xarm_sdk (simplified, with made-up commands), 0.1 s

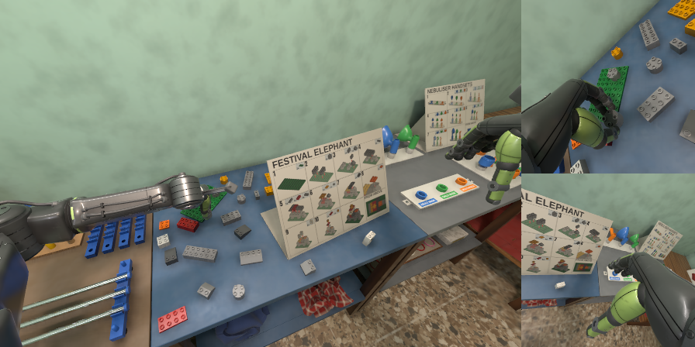R 451 -308 356, -1 0 -100, 100 1 -1, 96, tips 15 -12 123, 21 106 124, 4 106 125, -13 107 122, -28 104 102. L 509 259 67, 0 0 -100, -92 -38 0, 25, tips 15 -27 124, 24 -67 125, 6 -67 125, -9 -40 58, -21 -40 52. Base. Camera 105 14 598, 75 13 -65, 17 -99 0
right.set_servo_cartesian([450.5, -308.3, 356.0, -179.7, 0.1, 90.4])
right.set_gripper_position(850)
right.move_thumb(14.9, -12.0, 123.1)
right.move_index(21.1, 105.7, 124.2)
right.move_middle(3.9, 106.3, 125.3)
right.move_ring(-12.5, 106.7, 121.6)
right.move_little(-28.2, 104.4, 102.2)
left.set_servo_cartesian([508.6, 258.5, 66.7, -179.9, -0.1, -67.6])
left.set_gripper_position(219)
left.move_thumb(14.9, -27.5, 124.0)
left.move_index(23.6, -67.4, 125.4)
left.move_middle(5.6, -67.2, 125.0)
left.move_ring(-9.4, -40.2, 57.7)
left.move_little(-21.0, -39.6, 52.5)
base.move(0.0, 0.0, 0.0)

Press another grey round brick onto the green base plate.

right.set_servo_cartesian([451.1, -308.3, 355.7, -179.7, 0.1, 90.4])
left.set_servo_cartesian([534.4, 279.6, 71.6, -179.9, -0.1, -58.6])
left.set_gripper_position(87)
left.move_thumb(15.9, -38.6, 121.0)
left.move_index(22.6, -61.4, 123.5)
left.move_middle(6.6, -62.2, 123.0)
left.move_ring(-9.5, -41.0, 56.9)
left.move_little(-20.9, -40.3, 51.8)
base.move(0.0, -0.1, 0.0)
